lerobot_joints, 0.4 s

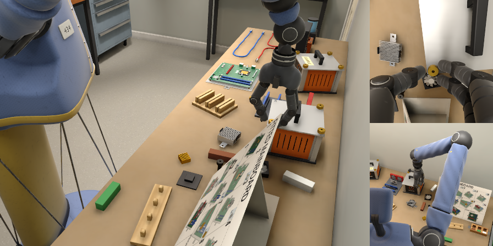R joints 130 25 -146 109 -46 24 -165, 755 -206 137, 0 0 -100, 87 -49 0, 20, tips 0 -22 177, 15 21 178, -15 21 178. Torso joints 648. Base. Camera 463 -979 662, 4 82 -57, 100 -4 1
{"j1.pos": 130.4, "j2.pos": 24.6, "j3.pos": -145.6, "j4.pos": 108.6, "j5.pos": -45.6, "j6.pos": 23.8, "j7.pos": -165.3, "grip.pos": 13, "thumb_x.pos": 0.0, "thumb_y.pos": -22.1, "thumb_z.pos": 176.7, "index_x.pos": 15.2, "index_y.pos": 20.9, "index_z.pos": 177.7, "middle_x.pos": -15.2, "middle_y.pos": 20.7, "middle_z.pos": 177.7, "t1.pos": 648.5, "forward.pos": 0.0, "left.pos": 0.0, "turn_left.pos": 0.0}

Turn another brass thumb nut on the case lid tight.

{"j1.pos": 130.2, "j2.pos": 25.0, "j3.pos": -145.0, "j4.pos": 108.7, "j5.pos": -46.3, "j6.pos": 23.6, "j7.pos": -165.4, "grip.pos": 4, "thumb_x.pos": 0.0, "thumb_y.pos": -13.5, "thumb_z.pos": 176.7, "index_x.pos": 15.2, "index_y.pos": 15.9, "index_z.pos": 177.7, "middle_x.pos": -15.2, "middle_y.pos": 14.2, "middle_z.pos": 177.7, "t1.pos": 647.9, "forward.pos": 0.0, "left.pos": 0.0, "turn_left.pos": 0.0}
